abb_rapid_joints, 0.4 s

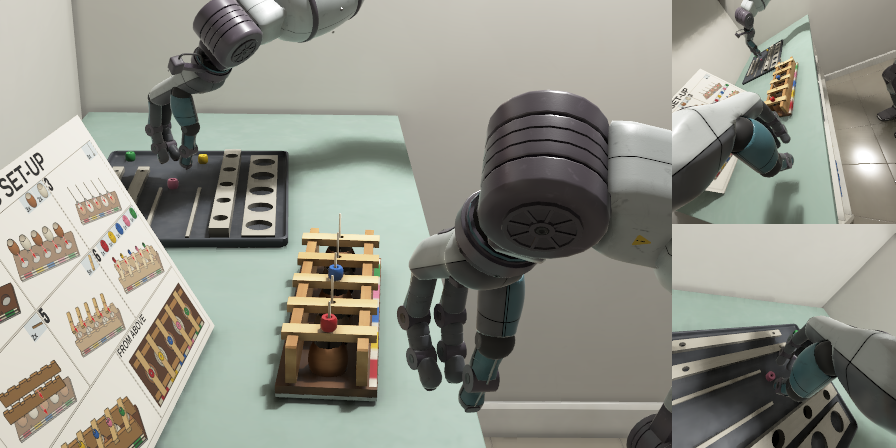R joints 81 55 -90 78 43 -73 96, 780 -539 65, 1 -1 -100, 50 -87 1, 24, tips 21 36 153, 34 80 155, 9 80 154. L joints 48 54 -32 92 94 -82 -61, 638 349 141, 0 0 -100, -15 99 0, 20, tips 21 -38 153, 30 -78 155, 6 -78 154. Torso joints 554. Base. Camera 923 974 559, -25 -89 -38, -96 26 2
T_ROB_R: MoveAbsJ [81.4,55.3,-89.6,78.0,43.0,-72.9,96.2], vmax, fine, tool0;
T_ROB_R: g_MoveTo 23.7;
T_ROB_R: Set_thumb [21.0,36.1,153.4];
T_ROB_R: Set_index [33.8,80.0,154.6];
T_ROB_R: Set_middle [8.9,80.5,154.1];
T_ROB_L: MoveAbsJ [47.7,54.0,-32.4,91.6,94.5,-82.1,-60.6], vmax, fine, tool0;
T_ROB_L: g_MoveTo 19.7;
T_ROB_L: Set_thumb [21.2,-37.9,153.0];
T_ROB_L: Set_index [29.8,-77.7,154.6];
T_ROB_L: Set_middle [5.9,-78.4,154.1];
Set_torso [553.8];
Set_base [0.0,0.0,0.0];

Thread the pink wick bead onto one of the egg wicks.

T_ROB_R: MoveAbsJ [81.0,54.4,-89.6,76.8,42.7,-72.4,96.2], vmax, fine, tool0;
T_ROB_R: g_MoveTo 24.4;
T_ROB_R: Set_thumb [21.1,36.1,153.4];
T_ROB_R: Set_index [33.8,79.9,154.5];
T_ROB_L: MoveAbsJ [47.8,54.0,-32.4,91.5,94.5,-82.2,-60.6], vmax, fine, tool0;
T_ROB_L: g_MoveTo 20.2;
T_ROB_L: Set_thumb [21.0,-37.9,153.0];
T_ROB_L: Set_index [29.8,-77.9,154.7];
T_ROB_L: Set_middle [6.0,-78.5,154.1];
